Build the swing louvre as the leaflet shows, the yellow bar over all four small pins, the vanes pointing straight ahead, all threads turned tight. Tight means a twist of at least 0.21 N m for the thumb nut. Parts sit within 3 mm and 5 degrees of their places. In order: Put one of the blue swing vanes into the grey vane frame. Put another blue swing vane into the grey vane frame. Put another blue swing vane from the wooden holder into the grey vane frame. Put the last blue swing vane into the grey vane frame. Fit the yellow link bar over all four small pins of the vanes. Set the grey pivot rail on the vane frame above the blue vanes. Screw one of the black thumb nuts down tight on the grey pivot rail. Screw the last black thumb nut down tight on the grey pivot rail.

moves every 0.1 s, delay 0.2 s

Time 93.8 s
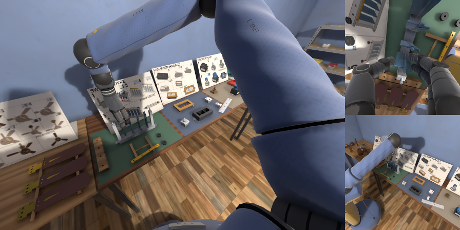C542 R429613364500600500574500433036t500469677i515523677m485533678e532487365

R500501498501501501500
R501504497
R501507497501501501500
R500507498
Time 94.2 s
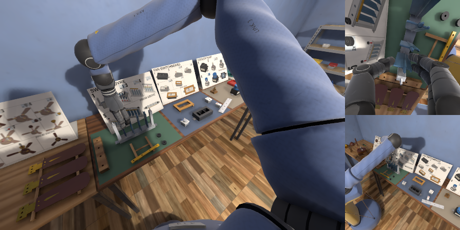C542 R429613364499600501573501432036t500469677i515523677m485533678e532487366

R499505499
hold
hold
hold
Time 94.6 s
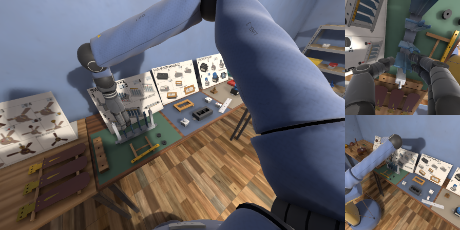C542 R430616364498600502573502432036t500469677i515523677m485533678e533489367

Rt500502499i500503501m500493499
Rt500487504i500519505m500505502
Rt500463506i500536506m500529505
Rt500448502i500549504m500543504
Rt500456496i500546498m500542499
Rt500473494i500533495m500527496
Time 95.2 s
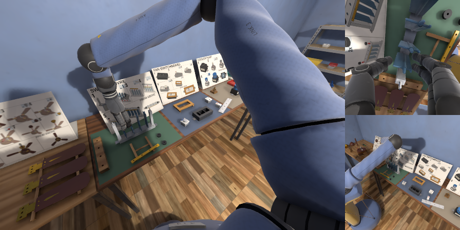C542 R430616364499600502573502432063t500455681i515540682m485541681e532489367

Rt500488496i500518495m500519495
Rm500511497
Rt500498499
Rt500507499i500493499m500492499
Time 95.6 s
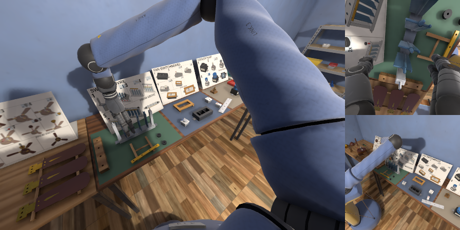C542 R430616364499600502573502432152t500410677i515587679m485584680e532489367

Rt500511500i500489500m500489500
Rt500512499i500489499m500490499
Rt500510499i500489499m500490499
Rt500507500i500489500m500490500
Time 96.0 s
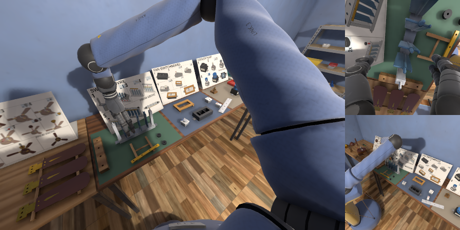C542 R430616364499600502573502432144t500416677i515583679m485582679e532489367

Rt500505500i500488500m500489500
Rt500505500i500487500m500488500
Rt500507500i500488500m500489500
Rt500508500i500488500m500489500
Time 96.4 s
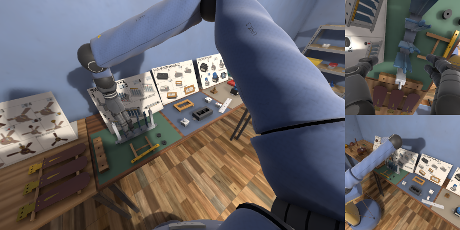C542 R430616364499600502573502432120t500426677i515569678m485570678e532489367

Rt500508500i500488500m500488500
Rt500509500i500488498m500488500
Rt500509500i500488493m500488496
Rt500509500i500488488m500488490
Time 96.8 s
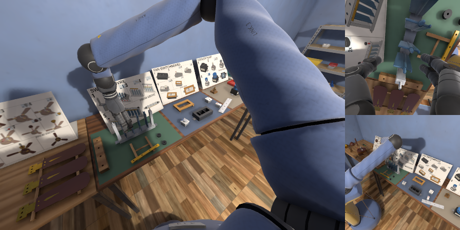C542 R430616364499600502573502432097t500435677i515554678m485556678e532489367

Rt500509500i500487485m500487484
Rt500509499i500489489m500489486
Rt500512492i500490494m500490491
Rt500512487i500491498m500490497
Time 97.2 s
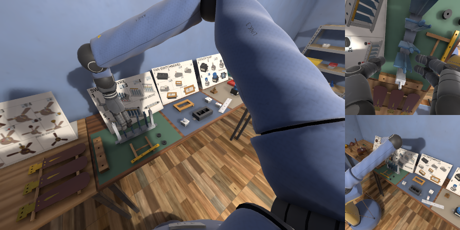C542 R430616364499600502573502432069t500446677i515537666m485539669e532489367

Rt500513484i500494499m500494499
Rt500511489i500495500m500495500
Rt500507496i500499500m500499500
Rt500501505i500497499m500494498
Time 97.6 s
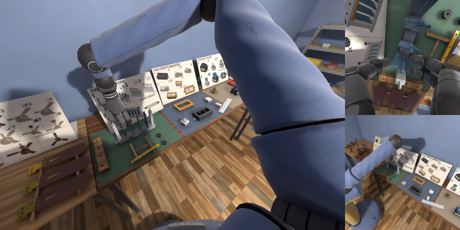C542 R430616364499600502573502432043t500461664i515526660m485528660e532489367

Rt500505504i500494497m500489495
Rt500510501i500491496m500486494
Rt500512498m500489495
Rt500513493i500493498m500486495
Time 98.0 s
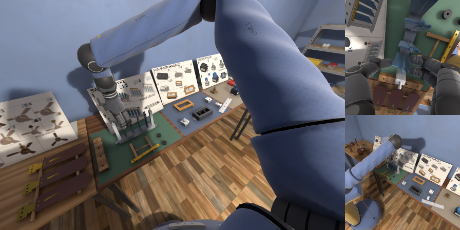C542 R430616364499600501573502432039t500463665i515522659m485527660e532489367

Rt500513491m500485495
Rt500512491
Rt500511493
hold
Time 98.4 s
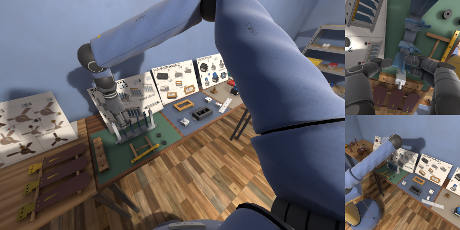C542 R430616364499600502573502432032t500466664i515513656m485528660e532489367

R500493499e502495498
R501482498500501500500e505489495
R508472491500502500500t500510496m500483493e513484493
R519467481500502500500
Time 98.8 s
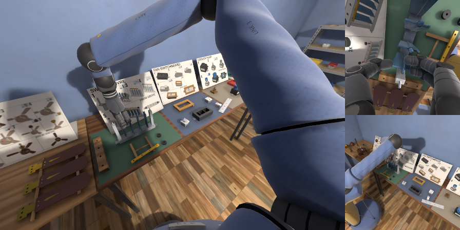C542 R430615364499600501573502432031t500466661i515512656m485528661e533489366

R530472472500503500500
R538485467500503499500
R541497464499503499500
R540501464e532498501
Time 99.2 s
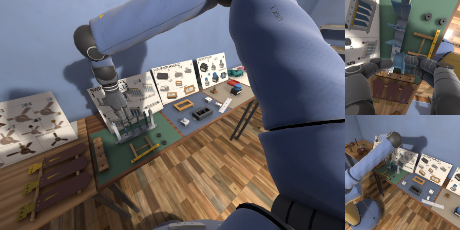C542 R439603356498600502570503429031t500466661i515512656m485528660e542481363

R539508464499502499500e528501502
R537519466499503499500e521508505
R530532473498504499500
R520543481498503499500m500483493
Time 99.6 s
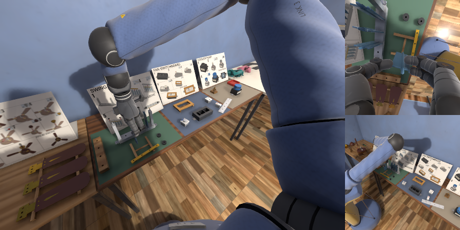C542 R456605341498600502568502426031t500466661i515512656m485527660e555479363

R510548490499503499500
R504546494e487531516
R501539497499501499500e488526513
R500527498499501499500
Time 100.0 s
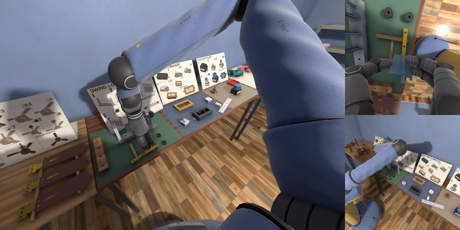C542 R464623335499600501564501423032t500465661i515512656m485527660e556489369

R500515499
R499506499
hold
hold
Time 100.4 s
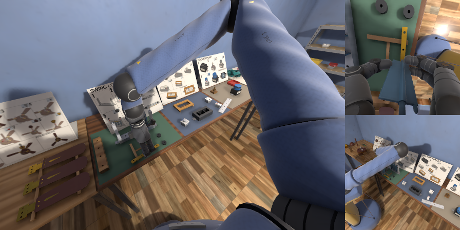C542 R464633334500600499563500423032t500464661i515512656m485527660e552497373

R499500499
Ri500499500m500483492
hold
hold
hold
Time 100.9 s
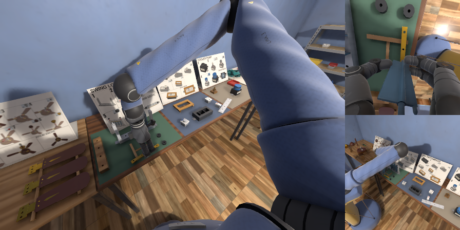C542 R464633334500600499563500423032t500464661i515512656m485527659e552497373

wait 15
Rt500511497m500482491
hold
hold
hold
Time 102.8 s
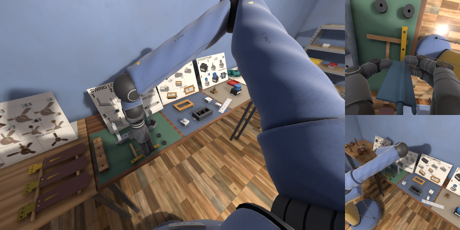C542 R464633334500600499563500423032t500464661i515511655m485526659e552497373

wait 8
R499497499
R499494499
R498489499
R497486499
